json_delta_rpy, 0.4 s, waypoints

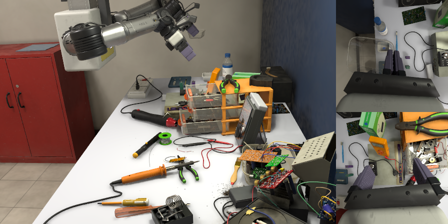R 526 -280 1037, 61 11 -79, 17 -98 0, 94. L 527 149 1048, 64 6 -77, -16 -97 -20, 3. Base. Camera 627 -1552 1322, -15 91 -39, 99 13 -7

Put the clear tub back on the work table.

{"right": {"position": {"x": -0.2, "y": 0.0, "z": -0.1}}, "left": {"position": {"x": -0.2, "y": 0.2, "z": 0.0}, "grip": 0.00}, "base": {"forward": -0.1, "left": -126.7, "turn_left": -0.1}}
